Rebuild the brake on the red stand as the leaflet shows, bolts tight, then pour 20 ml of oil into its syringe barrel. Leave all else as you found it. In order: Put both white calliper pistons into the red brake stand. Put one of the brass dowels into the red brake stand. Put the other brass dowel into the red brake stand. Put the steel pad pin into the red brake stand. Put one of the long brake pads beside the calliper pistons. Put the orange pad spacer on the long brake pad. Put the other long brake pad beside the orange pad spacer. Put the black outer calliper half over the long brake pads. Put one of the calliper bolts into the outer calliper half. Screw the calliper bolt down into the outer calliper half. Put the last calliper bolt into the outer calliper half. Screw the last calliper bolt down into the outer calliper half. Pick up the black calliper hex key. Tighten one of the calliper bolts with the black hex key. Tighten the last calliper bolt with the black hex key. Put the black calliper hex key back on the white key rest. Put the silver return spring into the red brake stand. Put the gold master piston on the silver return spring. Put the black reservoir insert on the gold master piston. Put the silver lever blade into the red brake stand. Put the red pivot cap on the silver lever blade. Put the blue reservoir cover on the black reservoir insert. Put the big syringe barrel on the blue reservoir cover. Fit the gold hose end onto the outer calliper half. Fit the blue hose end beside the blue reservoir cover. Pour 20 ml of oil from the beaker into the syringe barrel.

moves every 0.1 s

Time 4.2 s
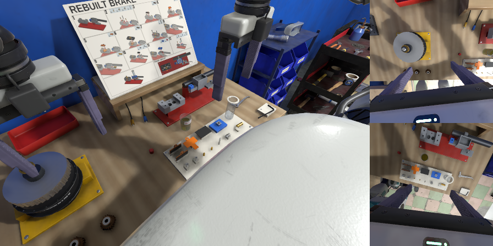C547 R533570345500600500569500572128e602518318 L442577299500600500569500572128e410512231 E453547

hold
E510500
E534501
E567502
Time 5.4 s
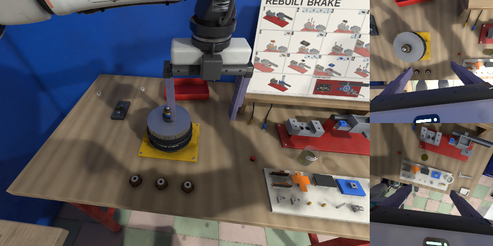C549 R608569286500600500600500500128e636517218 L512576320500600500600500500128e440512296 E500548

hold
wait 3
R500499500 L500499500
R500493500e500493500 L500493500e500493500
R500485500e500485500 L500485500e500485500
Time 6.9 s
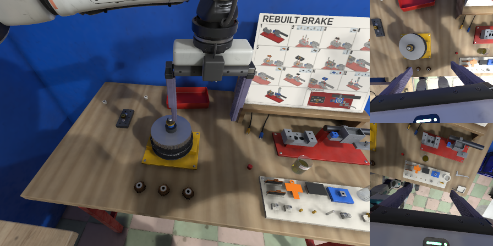C549 R608570285500600500600500499128e636517217 L512577320500600500600500500128e441512296 E500548

hold
hold
hold
R500501501500501501500
R499502501500502502500
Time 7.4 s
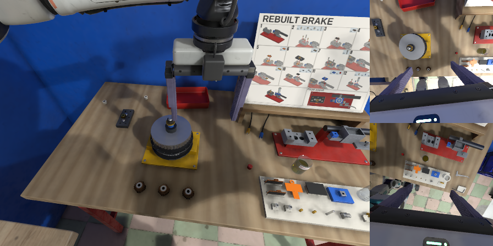C549 R608569285499600500600501499128e636517217 L512576320500600500600500500128e441512296 E500548

R498503502501503503500e502508499
R498503503501505503500
R497504504501505504500e503513502
R495506505501505505500e503514503
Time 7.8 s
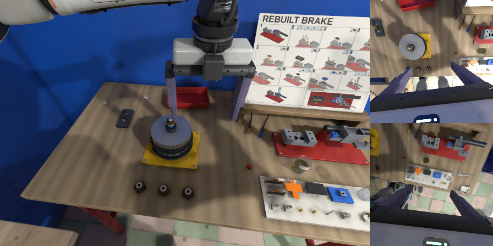C548 R607571286494600501600506493128e637521217 L512576320500600500600500500128e441512296 E500548

R495506506501506505500e503515503
R493507507501507506500e502514505
R491507509501507507500e502515507
R489506511500507507500e503517509
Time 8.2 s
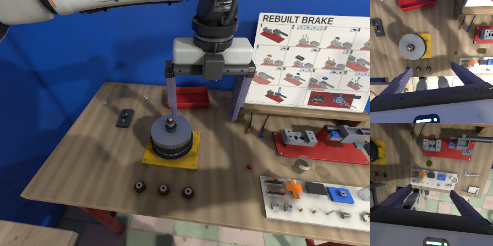C549 R604574289485599504597515483128e638528219 L512576320500600500600500500128e441512296 E500548

R487506512500506506500e503517513
R485506514500506506500e502515515
R483505515500506506500
R482503516499505505500
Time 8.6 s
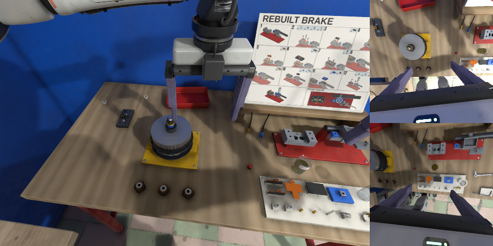C549 R598576295476597505593524474128e638534225 L512576320500600500600500500128e441512296 E500548

R481501517499505504500e498510523 Le500501500
R480500517499504503500e498505524
R480498517499504501500e496500524 Le500499500
R480497517499504500500e495497525 Le500499499
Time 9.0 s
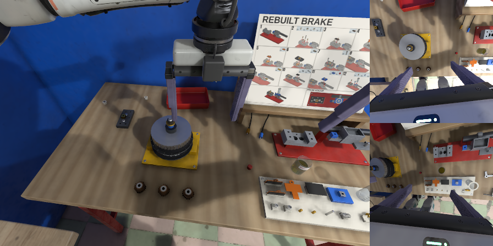C548 R589577303473596505590527467128e637538236 L512577320500600500600500500128e441512297 E500548

R481494518499504499500e494493525 Le500499499
R483493516499505498500e493490524
R486492516500505496500e492486522
R488491515500505495500e492482520
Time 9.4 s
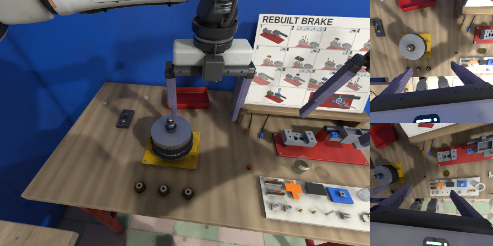C548 R582574310477597505589523460128e635533246 L512577320500600500600500500128e441512296 E500548

R491489514500506494500e491478518
R494488513501506493500e491478515
R498487513502507492500e491477512
R501487512502508491500e491475509
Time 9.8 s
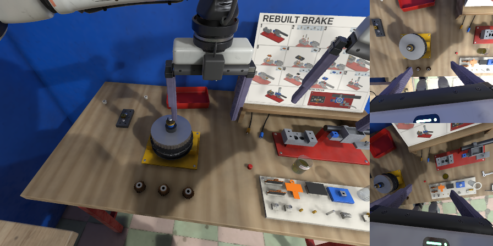C549 R579568316488599507586514452128e631523254 L512576320500600500600500500128e441511296 E500548

R503486511503508491500e491476507
R505485510503508492500e491476504
R508485508503508493500e491476501
R509485507503508493500e492477499
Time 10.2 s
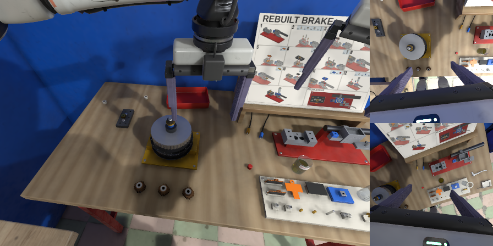C549 R581562320502599512581506441128e626512256 L512576320500600500600500500128e441511296 E500548

R509485506504508493500e492479498
R509486505504507493500e493481497
R509487504503506494500e494484497
R509489503503506496500e495487497
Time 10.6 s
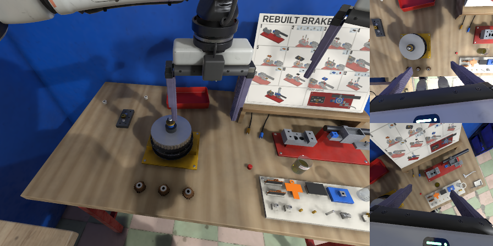C548 R585556323513598516574501433128e623504255 L512576320500600500600500500128e441512296 E500548

R508491502502505497500e496490496
R506493502502503497500e496492498
R503496501501502498500e497495499
R501498500
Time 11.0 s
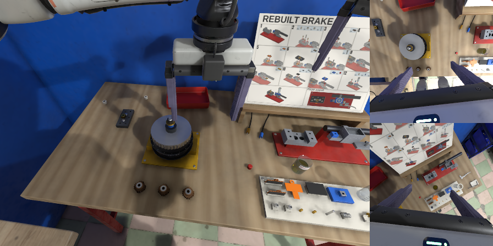C549 R588553324518597518570500429128e622500253 L512576320500600500600500500128e441512296 E500548

hold
hold
hold
L490497500501498500460
L478495501502495501460
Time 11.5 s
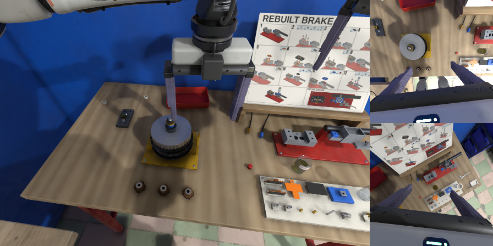C549 R588553323518597518570500429128e622500253 L511576320500600501600500501128e439511296 E500548

L463491502502492501460
L453489503503489501500
L445487503504487502460
L442486502504487503460
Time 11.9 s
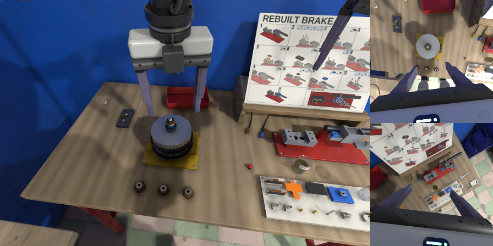C549 R588553323518597518570500429128e622500253 L492571321498600506599501517088e422508293 E500548

L441486502503487502460
L441486503503486502461e457494478
L440486503504486503500e460494475
L440486503504486503500e462498474
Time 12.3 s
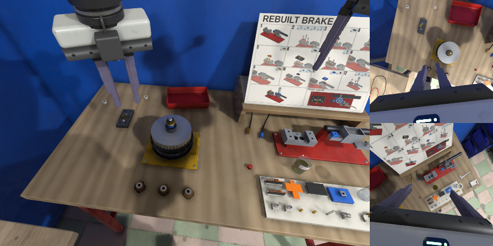C549 R588553323518597518570500429128e622500253 L469566322494599510594502534030e402506283 E500548

L440486503504487502500e464501473
L441486503504487502500
L441485502504486503500
L441485503504486503500
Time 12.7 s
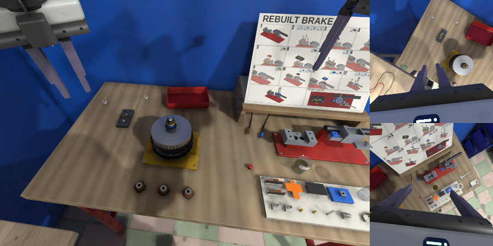C548 R588553323518597518570500429128e622500253 L439559324488598516583501555030e387507271 E500548

L445487503503487503500
L451489502503489502500
L463491502503492502500e488502483
L475493501502494502500
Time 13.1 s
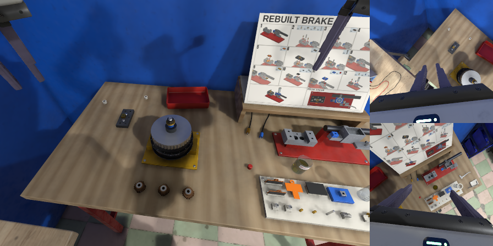C549 R588553323518597518570500429128e622500253 L418554325483597518573500568030e379510262 E500548

L488496501
hold
hold
L500500500
R500501500 L500501500
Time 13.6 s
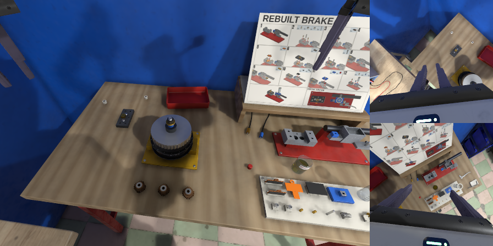C549 R588553323518597518570500429128e622500253 L415553325482597518571500570030e378510260 E500548

R500505500e500504500 L500506500e499505500
R500513500e500512500 L500513500e499513499
R500521500e500519500 L500520500e499520499
R500524501e500522500 L500524500e499522499
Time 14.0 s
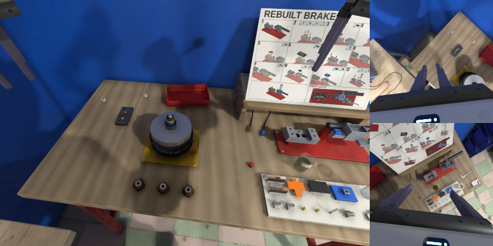C548 R588554323518597518570500429128e622500253 L415554325482597518571500570030e378510260 E500548

R500522501e500522500 L500522500e500522500
R500517500e499520500 L500517500e501520500
R500509500e499512500 L500509500e501512500
hold
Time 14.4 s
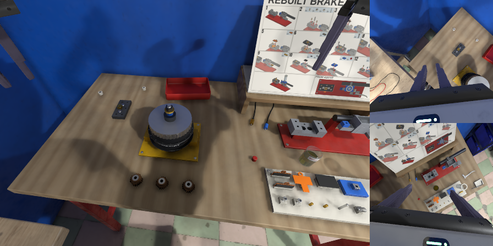C549 R588552324518597518570500429128e622500253 L415553325482597518571500570030e378510260 E500548

hold
hold
hold
B500500498
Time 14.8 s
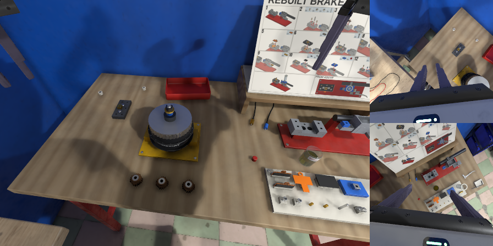C549 R588553324518597518570500429128e622500253 L415553325482597518571500570030e378510260 E500548

B501500491
B503500478
R501500500 L502500501 B506500463
B507500451
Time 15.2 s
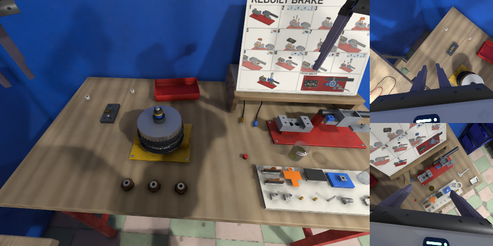C548 R588552324518597518570500429128e621500255 L415553325482597518572500570030e377510258 E500548

R501501499 B508499441
R501500499 B509499433
L501500500 B510499429
R501500500 B511500427
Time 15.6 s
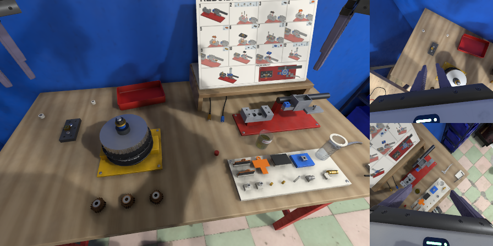C548 R588553323518597518570500429128e622500253 L415553325482597518571500570030e378510261 E500548

B510500428
B509499432
B509499439
B508500449
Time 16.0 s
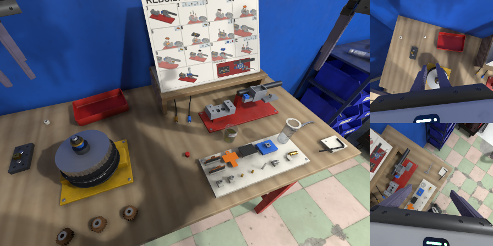C548 R588553323518597518570500429128e622500253 L415553325482597518571501570030e378510261 E500548

R499500501 B506500460
R498500500 B503500473
L499499499 B501500487
R499500500 L498500499
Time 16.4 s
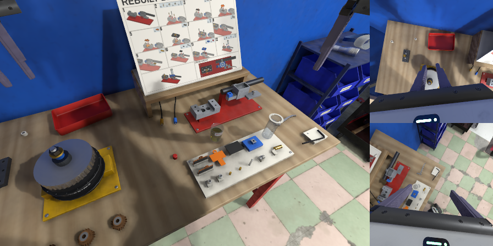C548 R588553323518597518570500429128e622500253 L415553325481597518571501570030e378510261 E500548

hold
hold
hold
L488506498500499500508
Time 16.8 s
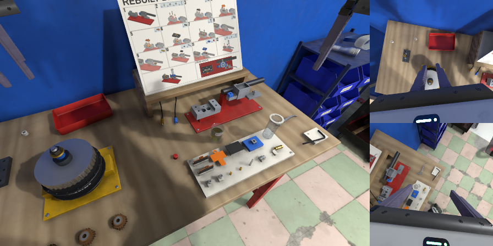C549 R588553323518597518570500429128e622500253 L414553325482597518571500570030e378510260 E500548

L474513496500498499500
L459521494499496498500
L450527492499492496500
L446529492499489495500
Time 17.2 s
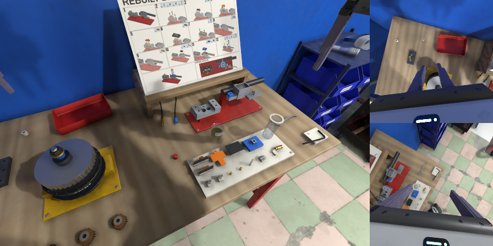C549 R588553323518597518570500429128e622500253 L395563322485598516565498576038e370519252 E500548

L444530491499487495500
L444530491498486495500
L445531491498485495500
L445532492498485495500
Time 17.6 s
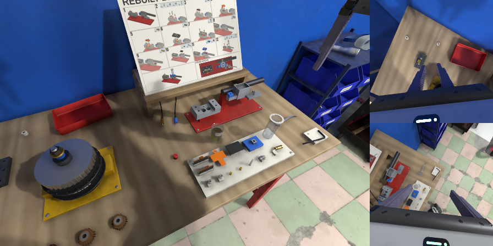C549 R588553323518597518570500429128e622500253 L371576318490599510546495588038e365528241 E500548

L445532492498486496500
L446533492497486496500
L447534492497486496500
L448535492497486496500e502500506
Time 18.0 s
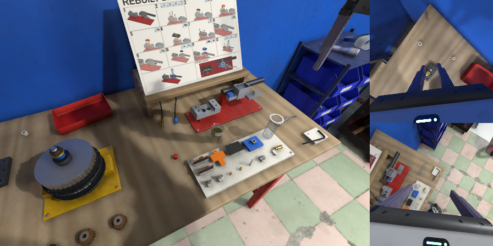C549 R588553323518597518570500429128e622500253 L347592314497600504526497596038e364532238 E500548

L449536493497486497500e504497513
L453537495498489498500
L458537495499492499500
L472532497499495500500
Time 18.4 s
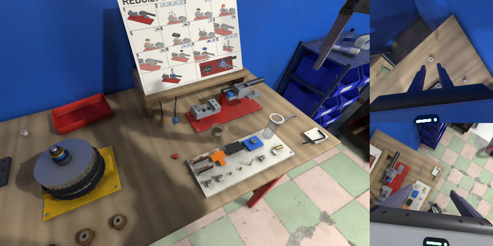C549 R588552323518597518570500429128e622500253 L329606311500600500512500599038e366532247 E500548

L485523500500498500500
L495512502
hold
hold
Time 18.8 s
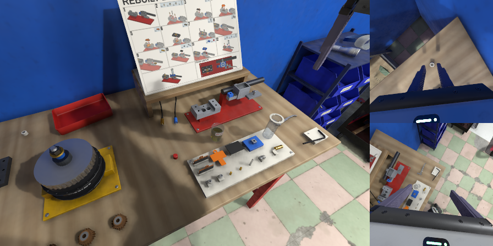C548 R588552323518597518570500429128e622500253 L325612311500600500510500599038e368534251 E500548

hold
L502506502
L503512502
L503514502
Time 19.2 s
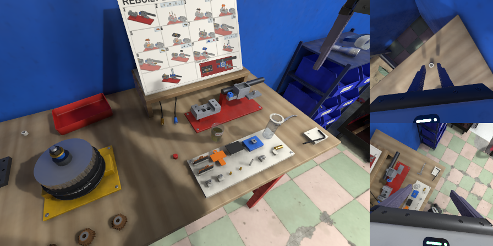C548 R588552323518597518570500429128e622500253 L326615312500600500510500599038e368535251 E500548

L501513501
L500511500
L500509500
hold
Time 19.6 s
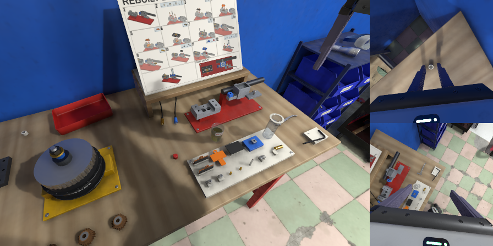C549 R588552323518597518570500429128e622500253 L326620312500600500510500599038e368537252 E500548

L500501500
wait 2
R500500500500500500460 L500500500500500501462
R500500500500500500460
R500500500500500500460
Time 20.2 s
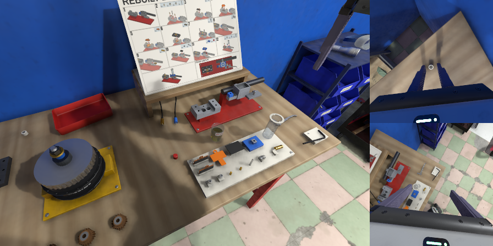C549 R588552323518597518570500429128e622500253 L326620312499600500510500599038e368537251 E500548

hold
hold
R500500500500500500460
R500500500500500500460
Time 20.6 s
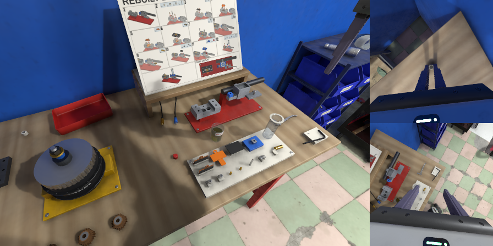C549 R588552324518597518570500429081e622500253 L326620312499600500510500599015e368537251 E500548

R500500500500500500465
hold
hold
R504501498500504501500 L500498500
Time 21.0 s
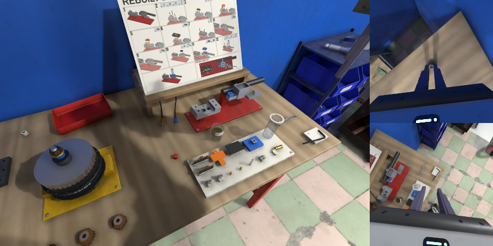C549 R588552324518597518570500429038e622500253 L326620312499600500510500599014e368537251 E500548

R512504495501511503500 L500494500
R519506493502520506500 L505486501
R520506492502530508500 L512475501500501500500
R519506493501536509500e508507490 L523466503501503501500
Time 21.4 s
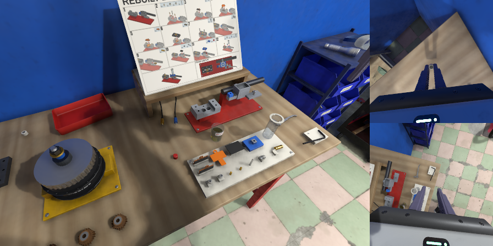C549 R595555321515598515546507412038e626504249 L329614312499600500511500599014e367535248 E500548

R519506493501538509500e507506491 L536461505502507502500
R519506492501539509500e508508491 L545459507502511502500
R520507492500540508500e507508492 L549460507502513503500
R519507493499540507500e506509493 L550463507502513503500
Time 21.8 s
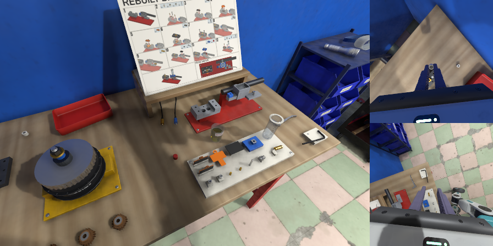C548 R603558317509599509488510401038e629508245 L347597315495600504525497597014e364533238 E500548

R519506493498539507500e506511495 L552464508503514503500
R519506493498539506500e506513496 L553465508502514504500
R519506492498539505500 L553465508502514504500
R519507492497534504500 L554466508501514504500
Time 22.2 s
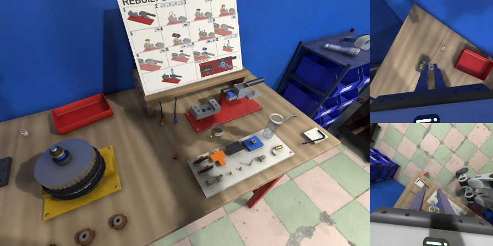C549 R611560314502600503433503425038e632513243 L369580318489599511545495589014e365530239 E500548

R519506493498525502500 L554467508501514504500
R515505494499515501500 L554467508501514504500
R507502497 L554468508501514505500e512475524
L554469508501512505500
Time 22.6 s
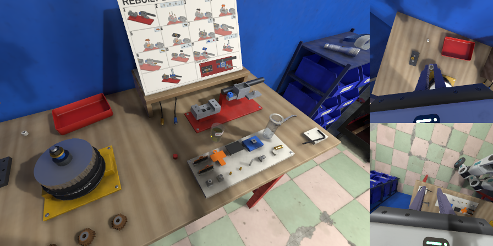C548 R617562312500600500417500445038e633516241 L393566322484597516563498578014e369521248 E500548

L553469508501510504500
L546473507501508502500
L535480505500504501500
R500500500 L522488504
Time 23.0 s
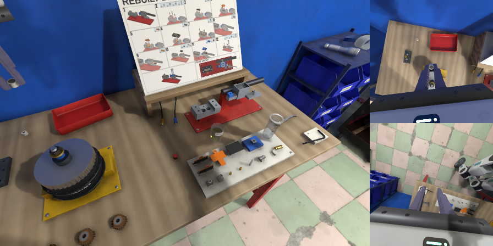C549 R617562312500600500417500444038e633516241 L411555324481596519571500570014e376511259 E500548

L509495502
hold
hold
hold
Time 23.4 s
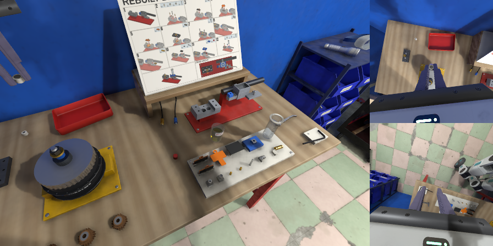C548 R618562312500600500417500444038e633516241 L415553325482597518571500570014e378510261 E500548

hold
B500500503
B500500508
B500500514
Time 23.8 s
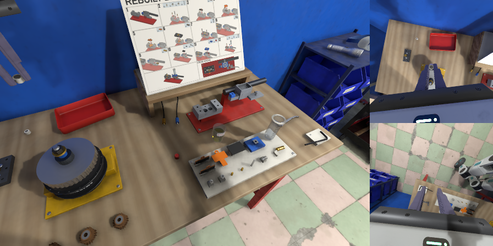C548 R618562312500600500417500444038e633516241 L415553325482597518571500570014e378510261 E500548

B500500519
B500500525
R499500500 B500500530
R499500501 B500500535
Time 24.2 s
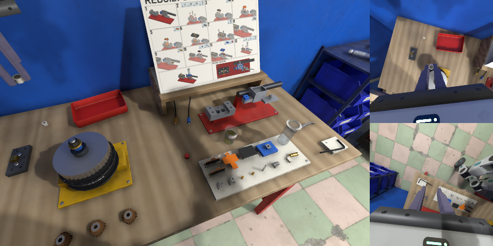C549 R617562312500600500417500444038e633516241 L415553325482597518571500570014e378510261 E500548

L499500499 B500500540
B500500545
B500500550
B500500555
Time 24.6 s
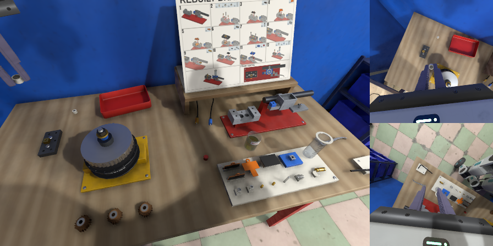C549 R617562312500600500417500444038e634515238 L415553325482597519571500570014e379511263 E500548

B500500559
R499500500 B500500562
B500500566
B500500570
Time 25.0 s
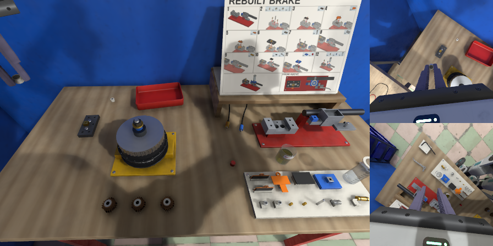C549 R617562312500600500417500444038e634515238 L415553325482597519571500570014e379511264 E500548

B500500573
L499500500 B500500575
B500500578
B500500580
